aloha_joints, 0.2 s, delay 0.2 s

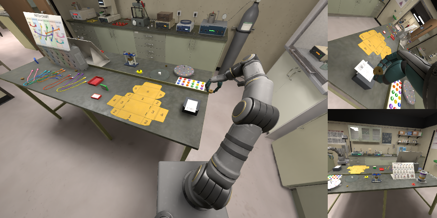R joints 38 38 18 57 29 89 -94, 524 -123 258, 2 5 -100, 35 93 5, 21, tips 13 21 105, 20 55 105, 6 54 105. Torso joints 570. Base. Head 0 50. Camera 16 160 687, 64 0 -77, 0 -100 0
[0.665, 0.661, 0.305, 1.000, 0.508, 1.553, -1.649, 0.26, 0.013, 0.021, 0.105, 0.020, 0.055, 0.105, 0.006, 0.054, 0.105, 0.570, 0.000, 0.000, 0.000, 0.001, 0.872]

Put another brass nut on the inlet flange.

[0.665, 0.664, 0.305, 0.997, 0.508, 1.554, -1.648, 0.07, 0.014, 0.029, 0.103, 0.019, 0.051, 0.104, 0.005, 0.052, 0.104, 0.570, 0.012, -0.107, 0.234, 0.002, 0.872]
